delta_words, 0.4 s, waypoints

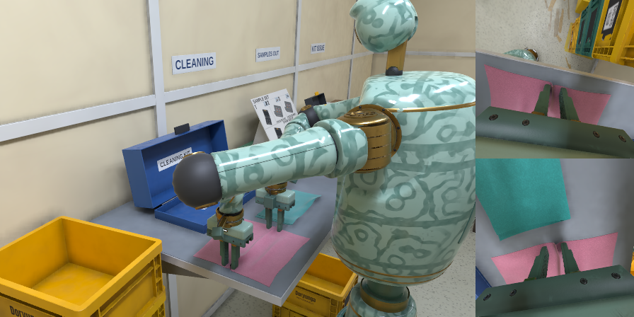R 113 573 1030, 1 100 -1, 85 -1 -53, 25. L -21 573 839, -1 100 1, -85 -1 52, 19. Base. Camera 587, 0 32 95, 100 0 0

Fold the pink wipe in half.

R left 1 down 1 near 3 tipaway 0 close 18 L right 1 down 1 away 3 tipaway 0 close 14 B500500500
